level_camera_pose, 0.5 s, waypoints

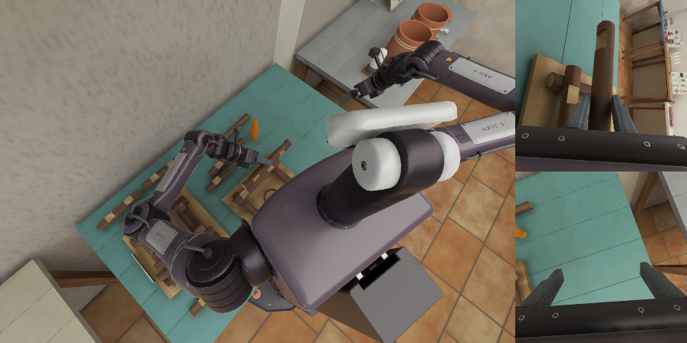R 394 698 622, -28 90 33, 82 4 57, 110. L 77 833 393, 85 52 0, 47 -77 -43, 29. Base. Camera 964, 5 92 39, 100 -5 0
R598675406472590533582504557110 L519708348585552500547423457029 B500500500

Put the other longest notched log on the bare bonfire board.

L521708348587550499545421458000
